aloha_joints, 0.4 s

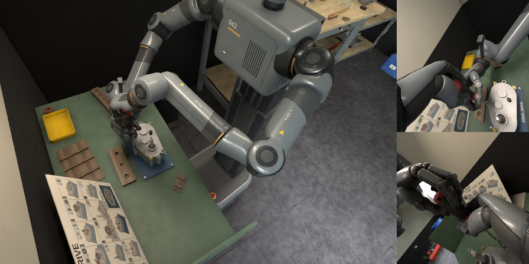R joints 17 51 -51 83 -9 47 139, 507 -92 1085, -31 95 -1, 95 31 0, 4, tips 17 37 124, 24 57 124, 6 57 125, -14 57 121. L joints 60 32 -63 109 52 -65 27, 511 -115 1139, 0 1 -100, -53 85 1, 21, tips 18 -30 122, 25 -67 124, 6 -69 124, -13 -40 65. Torso joints 843. Base. Camera 698 392 1807, -42 -39 -82, -77 62 10
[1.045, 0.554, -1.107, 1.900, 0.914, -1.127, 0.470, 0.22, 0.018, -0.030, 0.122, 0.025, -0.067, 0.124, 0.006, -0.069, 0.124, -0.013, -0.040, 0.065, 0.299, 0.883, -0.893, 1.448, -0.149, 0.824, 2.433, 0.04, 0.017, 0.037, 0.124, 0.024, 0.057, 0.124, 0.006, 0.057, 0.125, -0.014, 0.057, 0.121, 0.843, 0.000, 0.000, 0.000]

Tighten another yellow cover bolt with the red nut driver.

[1.173, 0.471, -1.016, 1.565, 1.645, -1.219, -0.685, 0.15, 0.018, -0.032, 0.122, 0.025, -0.065, 0.124, 0.006, -0.069, 0.123, -0.013, -0.040, 0.063, 0.301, 0.883, -0.894, 1.447, -0.149, 0.825, 2.434, 0.03, 0.017, 0.038, 0.123, 0.024, 0.057, 0.125, 0.006, 0.057, 0.125, -0.014, 0.058, 0.121, 0.843, 0.000, 0.000, 0.000]
